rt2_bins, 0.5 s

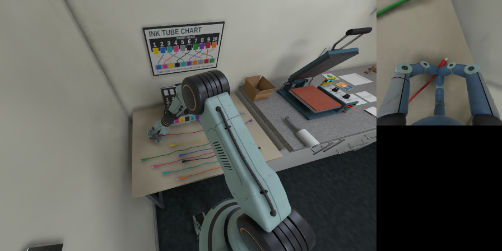R 527 293 875, 0 61 -79, 87 39 30, 2, tips 0 -10 132, 5 3 130, -8 6 132. Base. Head -14 52. Camera 43 191 1556, 60 -15 -78, -25 -97 0

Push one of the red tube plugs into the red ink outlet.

0 129 155 136 128 128 128 255 128 129 128 126 127 127 130 127 127 128 128 128 128 128
